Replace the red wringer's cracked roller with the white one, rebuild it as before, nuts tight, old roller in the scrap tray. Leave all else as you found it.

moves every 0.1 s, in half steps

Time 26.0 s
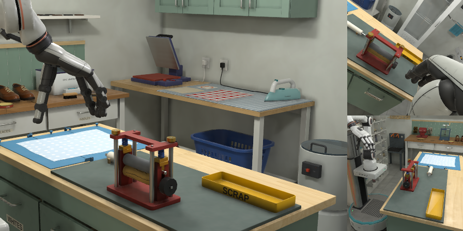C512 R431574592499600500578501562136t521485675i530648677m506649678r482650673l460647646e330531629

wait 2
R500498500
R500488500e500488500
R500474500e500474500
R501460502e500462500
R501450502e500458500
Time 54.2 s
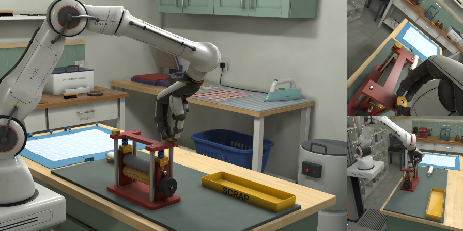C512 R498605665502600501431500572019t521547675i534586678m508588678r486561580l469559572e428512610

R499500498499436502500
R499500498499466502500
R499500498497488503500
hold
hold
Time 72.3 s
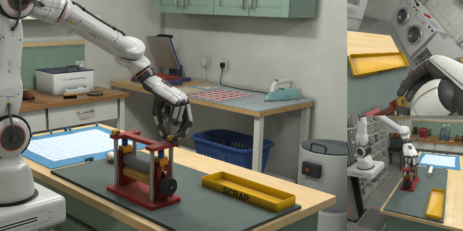C512 R498605665499600499600501490020t522546676i533587678m508588678r485561579l469560572e393501602

R499496496503438497500
R501496496503450497500
R501496496503458497500
R501496496501462498500
R501496496502464499500
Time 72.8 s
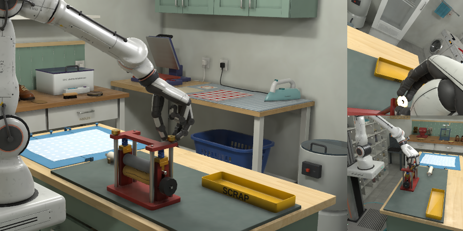C512 R498605665500600499593500537020t521546676i533587678m508588678r485561579l469560572e388500598

R503496495502466499500t499514496i499494498m500492497r500501500
R503496495502466499500
R503496495502464499500
R503496495502464499500
R503496495502462499500
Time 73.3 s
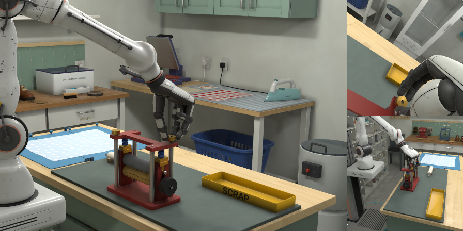C512 R497606665500600500575501566020t521546676i533587678m509588678r486561579l469560572e391501599

R503496497502458499500
R503496497502450499500
R503496497502444499500
R503496497502438499500
R503496497502430499500
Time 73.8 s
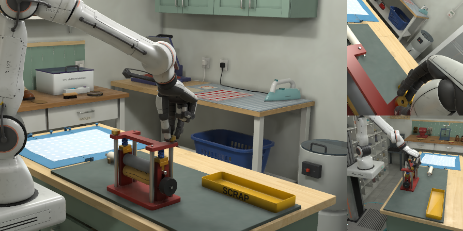C512 R497605665500600500535500594020t521546676i533587678m509588678r486561579l469560572e400502602

R503496497502422499500
R503496497501412502500t498514495
R504498499501404502500
R502498499501398502500
R502498499499398502500
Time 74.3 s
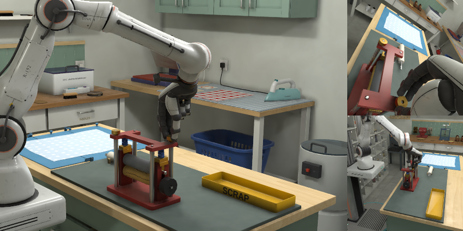C512 R498605664502600501453500588020t521546676i533587678m509588678r486561579l469560572e423509608

R502498499499414502500
R500498500499436502500
R500498500499464502500
hold
R500496500499498502500
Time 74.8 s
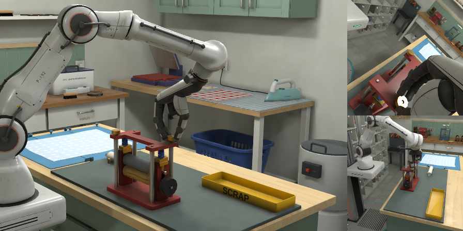C512 R498605664501600501417500555020t520546676i533587678m509588678r486561579l469560572e435517615

hold
R498498501
Rt499511497i500496499m500493497
R498496501500504500500t500504499i500498500m500497499
R498498501500508500500t500499500i500501500m500501500
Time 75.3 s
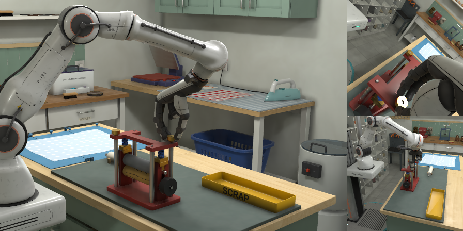C512 R498605665500600500418499557021t520545676i534587678m509589678r486561579l469560572e435517615

R498498499500520500500i499502500m500501500
R498496499500532500500t500499500i500502500m500502500
R499496498500548500500t500498500i500503500m500503500
R499496496502564499500t500495500i500505500m500506500r500499501l500499501
R497496497501582498500t501494500i500506500r500496504l501498505
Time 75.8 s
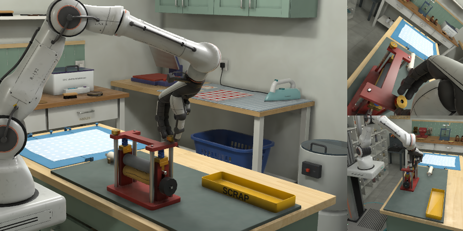C512 R498605665499600500449500586031t520541676i533592678m509594678r486560580l468559573e428512610

R497494497501596498500r500497509l500498504
R497494497501600498500r500500507l501498507
R497494497501594498500r500500504l500500505
R496496499501584498500r500500503l500501504
R498496499501576498500r500500503l501500502
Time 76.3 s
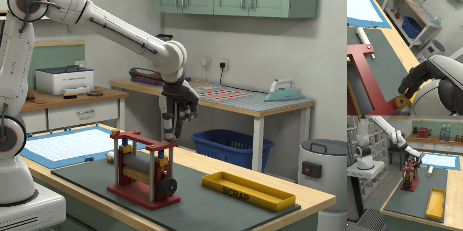C512 R498605665498600500531501595037t521538676i534595678m509596678r486558589l469558581e405503603

R498496499501566496500r500500503l501500502
R498496499501560496500r500500503l501499501
R496498499501552498500l500499501
R498498501499546498500r500499502l500499501
R498500501498542499500
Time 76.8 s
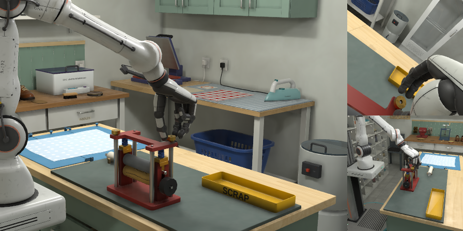C512 R498604665499600501574500567037t521538676i534595678m509596678r486557593l469556583e392501599

R498498501499536498500l501499501
R498498499499534498500
R498498501498534499500
R498500501498536501500
R498500501498536501500
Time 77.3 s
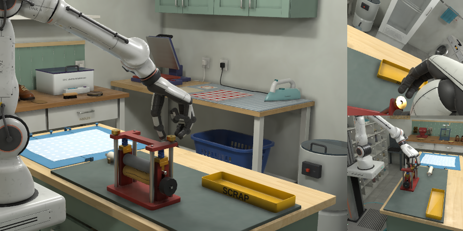C512 R498605665499600501592500538037t521538676i534595678m509596678r486557594l470555584e388500598

R499500498498536499500
R500500500498540499500
R498500501498546501500
R498500501498554501500
R499500498498568501500
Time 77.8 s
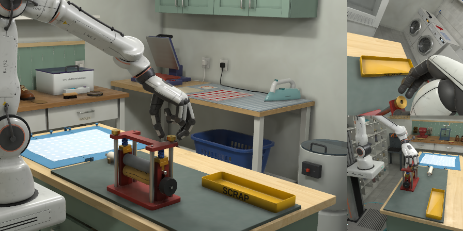C512 R498604665500600501600500495037t521538676i534595678m509596678r486557594l470555584e390501600

R500500500498582501500
R500502500498590501500
R500502500497596503500
R500502500497600503500
R501502502497602505500
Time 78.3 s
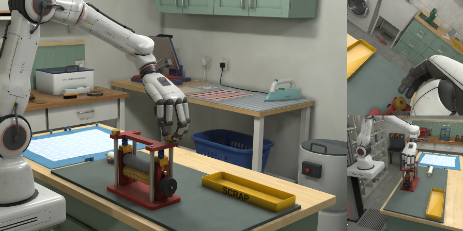C512 R498604665501600501559500419037t521538676i534595678m509596678r486557594l470555584e405504616

R498504501499602504500
R499504498499606504500
R499504498499604504500
R499504498499604504500
R498504499502604506500
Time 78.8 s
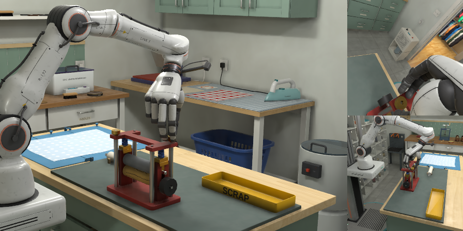C512 R499604665502600500466500406037t521538676i534595678m509596678r486557594l470555584e426517631

R498502499504604505500
R499502498503606503500
R499502498503602503500
R499500498503588503500
R499498498503568503500
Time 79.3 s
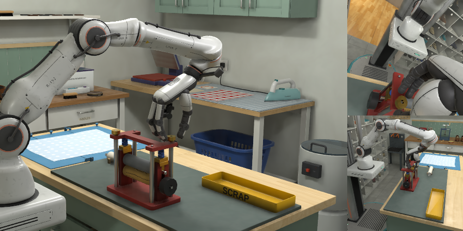C512 R499605665501600499405501470037t521538676i534595678m509596678r486557594l470555584e440526629

R498500499503540503500
R498500499504516501500
hold
hold
Ri500499500m500498499
Rt500505500i500494500m500492499
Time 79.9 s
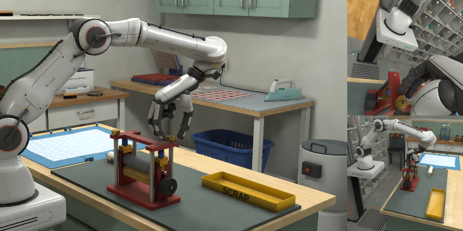C512 R499605665500600500402500482037t521538676i534595678m509596678r486557594l470555584e441526626

Rt500510501i500488500m500488500
Rt500510500i500488500m500489500
Rt500509500i500495500m501500500
Rt500503498i499499499m500498498
Rt501509497i499496498m500494497r500501496l500501497
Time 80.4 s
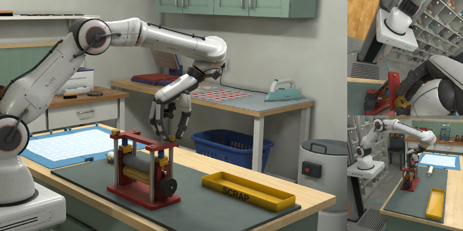C512 R499605665500600501402500482022t521544677i534587679m509589678r486557594l470555584e441526626

Rt501512496i498493498m499491497r500500496l501501496
Rt501510497i499494498m499493497r500500496
R499498498500492500500r500500496l501501496
R499498498500480500500m500494498r500500496
R498498499500462500500r500501496l500501497
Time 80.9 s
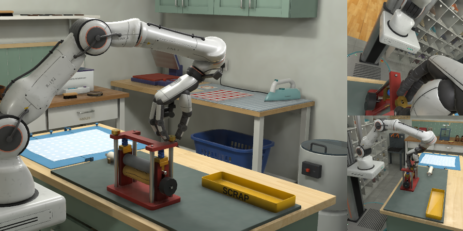C512 R498605665500600501403500475021t522545676i534586678m508587678r486557587l470557578e441526627

R498498499499446498500t501512497i499494498m500493498r500501496l500501497
R498498499499424498500t501514496i499493498m500493497r500501496l500501497
R498498499498404499500t501515496m500492497r500501496l500501497
R498498499498396499500l500501497
R498498499498396499500r499502498
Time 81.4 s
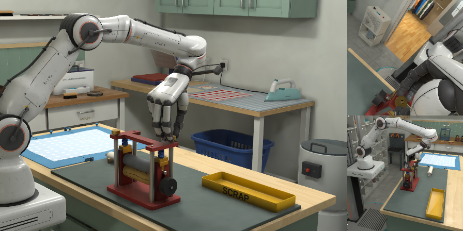C512 R498605665500600501446501416020t522545676i534586678m509587678r486558581l469559573e432522632

R498498499499394498500r499502498
R498496499499392496500
R498496499499394496500
R498496499499394496500
R498496499499394496500
